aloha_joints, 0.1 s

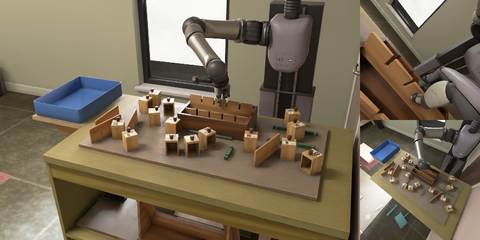R joints 110 52 58 101 -55 -99 -137, 378 -203 104, 0 0 -100, -100 0 0, 1, tips 12 32 104, 20 45 106, 5 45 105, -9 34 54. Torso joints 764. Base. Camera 1661 190 721, -81 -36 -46, -39 92 -3
[1.915, 0.903, 1.008, 1.764, -0.968, -1.735, -2.399, 0.01, 0.012, 0.032, 0.104, 0.020, 0.045, 0.106, 0.005, 0.045, 0.105, -0.009, 0.034, 0.054, 0.764, 0.000, 0.000, 0.000]

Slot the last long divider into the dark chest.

[1.864, 0.887, 0.983, 1.747, -1.001, -1.676, -2.421, 0.00, 0.015, 0.050, 0.097, 0.018, 0.038, 0.102, 0.004, 0.039, 0.102, -0.009, 0.034, 0.052, 0.764, 0.000, 0.000, 0.000]
